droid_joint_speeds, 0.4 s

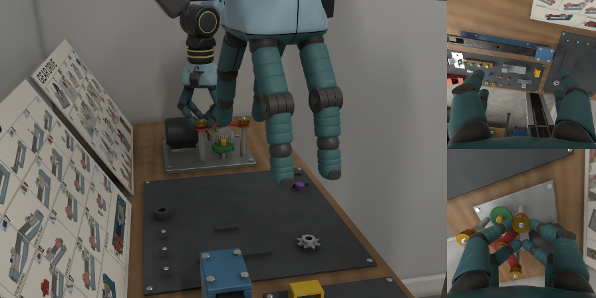R joints 23 79 -52 95 75 -63 41, 384 -456 957, 0 0 -100, 91 -42 0, 22, tips 18 -19 131, 19 19 131, -19 8 127, -19 -7 127. L joints 73 40 -70 98 -102 100 -35, 489 163 1156, 0 0 -100, 0 -100 0, 112, tips 19 66 131, 19 -66 131, -19 -66 131, -19 66 131. Torso joints 899. Base. Camera 627 473 1286, -28 -88 -39, -95 31 -2

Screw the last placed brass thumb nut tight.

[-0.05, 0.03, 0.00, 0.15, -0.05, 0.02, 2.36, 0.93, -0.001, -0.013, 0.005, 0.000, 0.018, 0.008, 0.000, 0.019, 0.008, 0.000, -0.019, 0.008, 0.00, 0.00, 0.00, -0.01, 0.00, 0.00, 0.00, 0.00, 0.000, 0.000, 0.000, 0.000, 0.000, 0.000, 0.000, 0.000, 0.000, 0.000, 0.000, 0.000, 0.000, 0.000, 0.000, 0.000]
